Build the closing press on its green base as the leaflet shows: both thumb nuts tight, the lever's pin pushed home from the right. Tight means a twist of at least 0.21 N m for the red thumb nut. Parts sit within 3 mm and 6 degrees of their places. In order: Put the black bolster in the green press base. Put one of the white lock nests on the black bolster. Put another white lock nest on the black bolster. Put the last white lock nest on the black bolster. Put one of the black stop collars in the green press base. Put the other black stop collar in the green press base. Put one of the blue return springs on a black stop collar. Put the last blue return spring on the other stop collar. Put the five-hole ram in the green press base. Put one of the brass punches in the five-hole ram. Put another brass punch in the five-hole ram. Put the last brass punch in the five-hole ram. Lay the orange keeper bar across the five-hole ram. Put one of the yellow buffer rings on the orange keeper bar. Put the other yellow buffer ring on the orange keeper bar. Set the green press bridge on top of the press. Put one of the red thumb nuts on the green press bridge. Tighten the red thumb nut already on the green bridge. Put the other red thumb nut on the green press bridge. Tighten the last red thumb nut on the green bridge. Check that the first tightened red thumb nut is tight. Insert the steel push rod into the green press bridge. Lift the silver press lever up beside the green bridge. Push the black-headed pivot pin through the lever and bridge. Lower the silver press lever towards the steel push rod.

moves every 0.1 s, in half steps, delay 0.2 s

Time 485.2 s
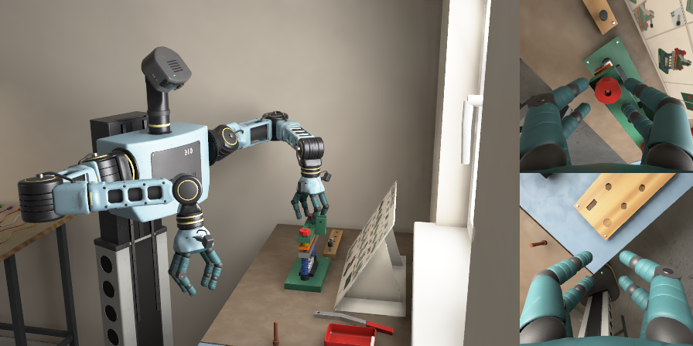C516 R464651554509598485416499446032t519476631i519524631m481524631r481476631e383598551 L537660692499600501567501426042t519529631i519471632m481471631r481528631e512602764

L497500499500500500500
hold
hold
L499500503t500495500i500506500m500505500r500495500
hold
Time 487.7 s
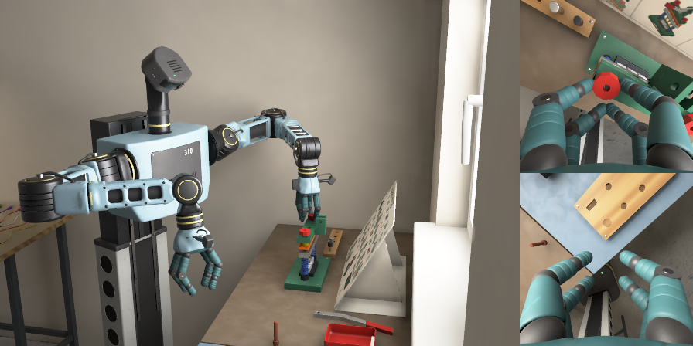C516 R464651554509598485416499446032t519476631i519524631m481524631r481476631e383598551 L535660693500600500518500402025t519520630i519479630m481495630r481505630e510598766

L498498505500530500500
L498498505500530500500
L499498507500532500500
L498498505500532500500
L498498505499526498500
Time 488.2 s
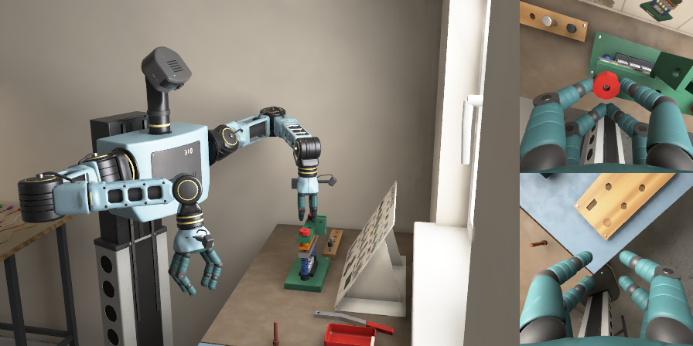C516 R464651554509598485416499446032t519476631i519524631m481524631r481476631e383598551 L535660694499600500499500400024t520520630i519480630m481495630r481505630e510597766

L497498504499520498500
L498498501500496500500
hold
hold
hold
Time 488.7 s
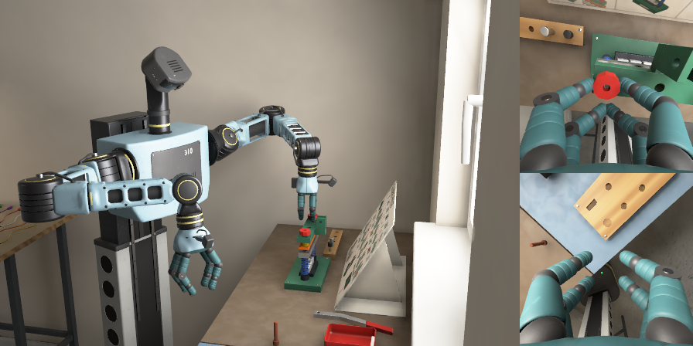C516 R464651554509598485416499446032t519476631i519524631m481524631r481476631e383598551 L535660695499600500490500401024t520520630i519480630m481495630r481505630e509597766

Li501536480
L496498502500504500500i501536480
L497498504499510498500i502536480
L496496505499518498500i502536480
L497496506499522498500i502536480
L497496506499526498500i502536480
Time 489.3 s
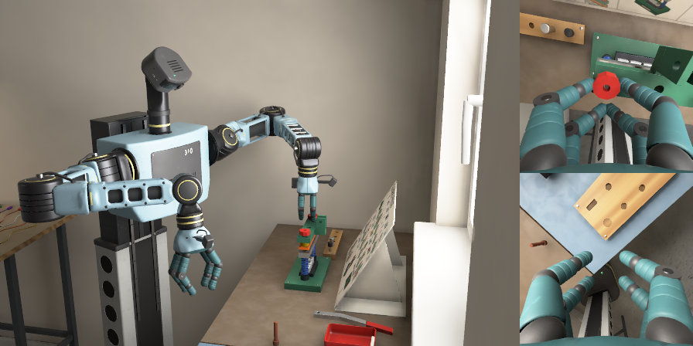C516 R464651554509598485416499446032t519476631i519524631m481524631r481476631e383598551 L535660695499600500490500401024t520520630i519480630m481495630r481505630e509596766

L497496506499528498500i502536480
L496498502500500500500i502536480
Li502536480
L497498499500490500500i503536480
Lt498476490i503536480
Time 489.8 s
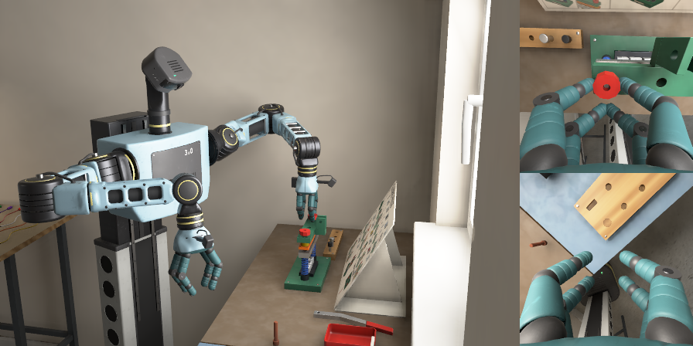C516 R464651554509598485416499446032t519476631i519524631m481524631r481476631e383598551 L535660695500600500478500403024t520520630i519480630m481495630r481505630e508595767

Li503536480
Lt499478491i502534482m500531478r500469478
Lt500490497i501516494m500515492r500485492
Lt501500500i500499500m500499500r500501500
Lt500503500i500497500m500497500r500503500
Lt500504500i500496500m500496500r500504500
Lt499513500i500487500m500480500r500520500
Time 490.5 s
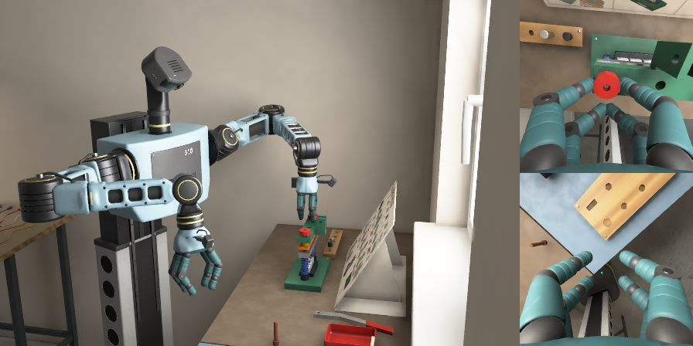C516 R464651554509598485416499446032t519476631i519524631m481524631r481476631e383598551 L535660695500600500483500402026t520521630i519479630m481494630r481506630e509595766

Lt499515500i500487500m500478500r500522500
Lt499508500i500493500m500480500r500520500
Lt499499500i500499500m500489500r500511500
Li500502500
hold
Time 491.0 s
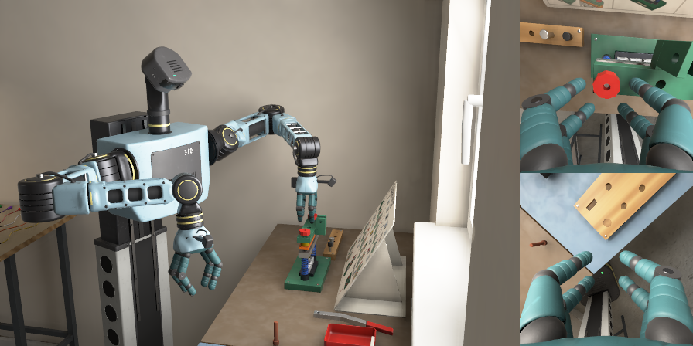C516 R464651554509598485416499446032t519476631i519524631m481524631r481476631e383598551 L535660695500600500482500402053t519535630i519467631m481474631r481526631e509595766

hold
Lm500499500r500501500
L496482497500498500500
L495458491500494500500
L491446469500482500500
L484446443500468500500
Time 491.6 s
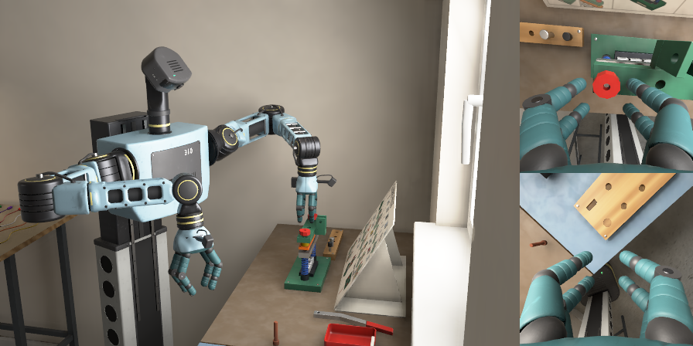C516 R464651554509598485416499446032t519476631i519524631m481524631r481476631e383598551 L535659695500600500483500402047t519531630i519468631m481469631r481531631e509596766

L479454421500456500500
L478460410500450500500e578626394
L476474402500446500500e572596386
L475492398502444499500e563560386
L472510398502444499500e552534392
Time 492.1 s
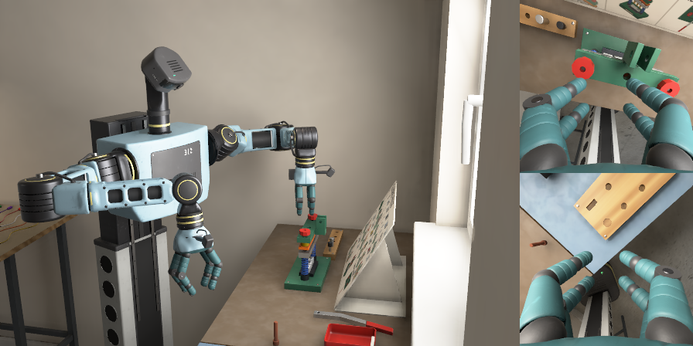C516 R464651554509598485416499446032t519476631i519524631m481524631r481476631e383598551 L532650684500600499504500400046t519531630i519468631m481469631r481531631e518613757

L473524399501446497500e543518404
L476534414499454498500e530508419
L480542431499462498500e521502444
L487544457497476499500e509502466
L493544479e502504486
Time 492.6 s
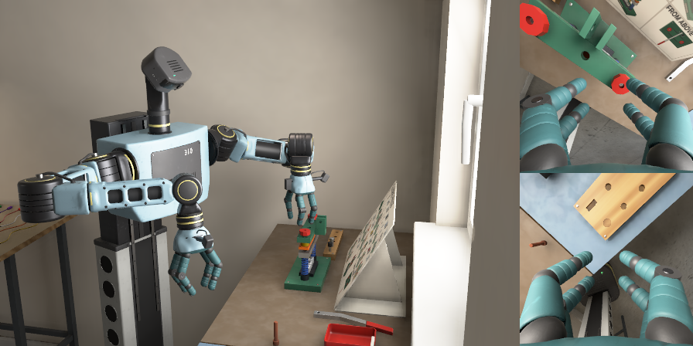C516 R464651554509598485416499446032t519476631i519524631m481524631r481476631e383598551 L528652664500600501540501409046t519531630i519468631m481469631r481531631e529621736

L496534493497494499500e498504501
hold
hold
hold
hold
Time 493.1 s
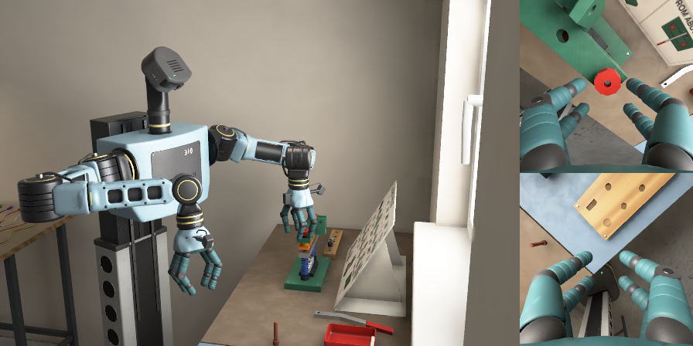C516 R464651554509598485416499446032t519476631i519524631m481524631r481476631e383598551 L526660658500600500550500414046t519531630i519468631m481469631r481531631e530622732

L503500501t500499500i500502500m500502500r500498500
L504500503t500496500i500505500m500505500r500495500
L504498503
Lt500496500i500505500m500505500r500495500
L501498502t500496500i500504500m500505500r500495500
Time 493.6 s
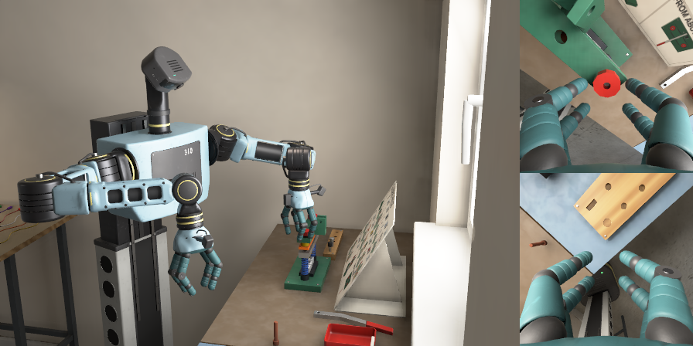C516 R464651554509598485416499446032t519476631i519524631m481524631r481476631e383598551 L527660658500600500550500414042t519529630i519471631m481471631r481529631e530622733

Lt500496500i500504500m500505500r500495500
Li500504500m500505500r500495500
L499500503500502500500t500496500i500504500m500505500r500495500
L497500504500510500500i500504500m500505500r500495500
L496500505500520500500t500496500i500504500m500505500r500495500
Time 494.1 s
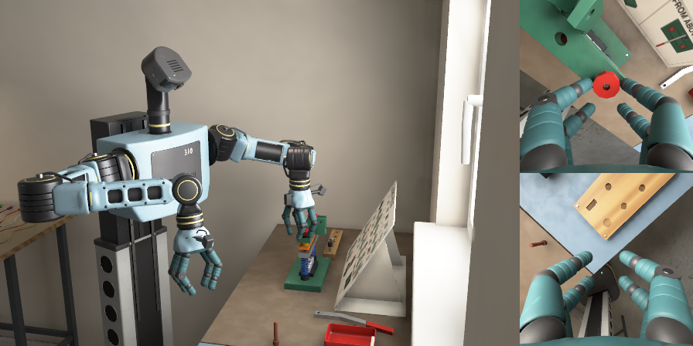C516 R464651554509598485416499446032t519476631i519524631m481524631r481476631e383598551 L527660658500600500550500414031t519524630i519476631m481478631r481522631e530621733

L496500505500526500500t500502500i500499500m500505500r500495500
L497500506500530500500m500505500r500495500
L497498506500530500500t500502500m500505500r500495500
L497498506500530500500m500505500r500495500
L497498506500530500500m500505500r500495500
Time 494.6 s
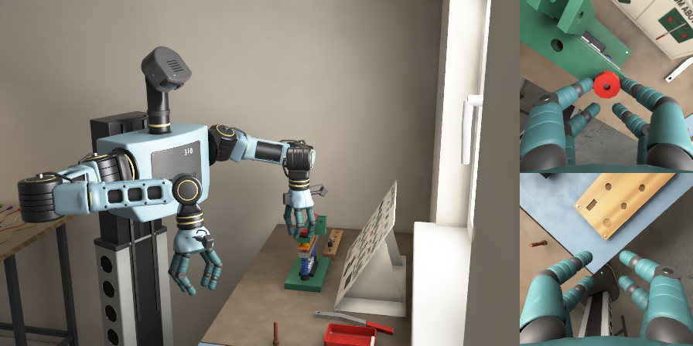C516 R464651554509598485416499446032t519476631i519524631m481524631r481476631e383598551 L527660659500600500537500407031t519524631i519477631m481485631r481515631e530621733

L498500505500532500500m500505500r500495500
L498500505500532500500t500501500m500505500r500495500
L498500505500532500500m500505500r500495500
L497498508500530500500m500505500r500495500
L497498508500530500500t500491498i500514496m500512494r500488494
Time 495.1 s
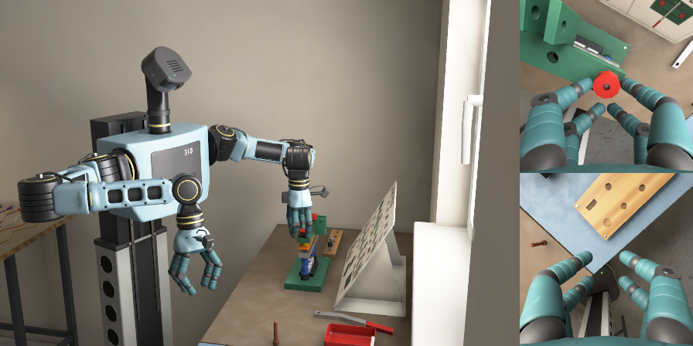C516 R464651554509598485416499446032t519476631i519524631m481524631r481476631e383598551 L526660660500600500516500401032t519525631i519476631m481492631r481508631e530621734

L499498507500530500500t500480493i500529488m500525484r500475484
L499500507500530500500t500473489i500538479m500534473r500466473
L498498505500530500500i500536480
L499498507500532500500i500536480
L499498507500532500500m500533475r500467475
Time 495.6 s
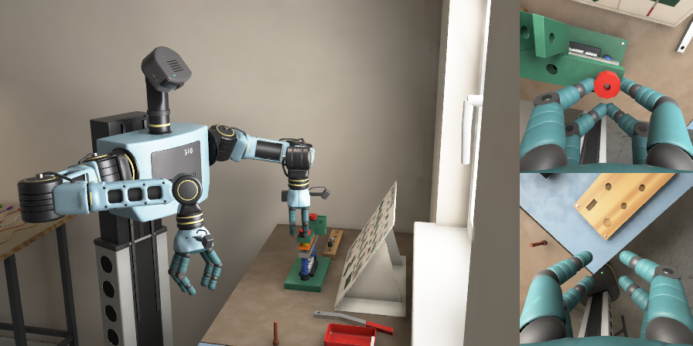C516 R464651554509598485416499446032t519476631i519524631m481524631r481476631e383598551 L526660661500600500495500400024t519521630i519480630m481495630r481505630e529620736

L499498507500532500500
L501498506500532500500
L501498506500532500500
L500498504500526500500
L498500501500494500500
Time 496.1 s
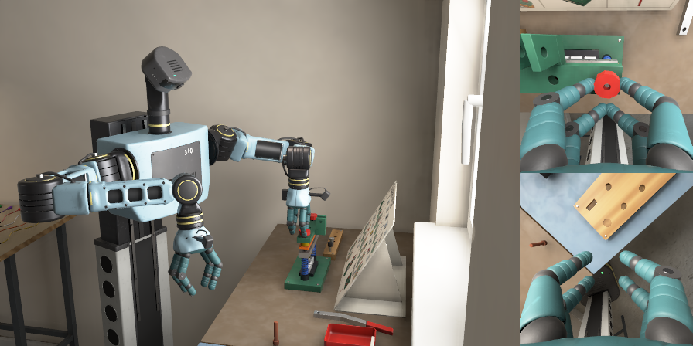C516 R464651554509598485416499446032t519476631i519524631m481524631r481476631e383598551 L527660662500600500474500403024t520521630i519480630m481495630r481505630e529620737

hold
hold
hold
hold
Lt499485495i501523490m500522487r500478487
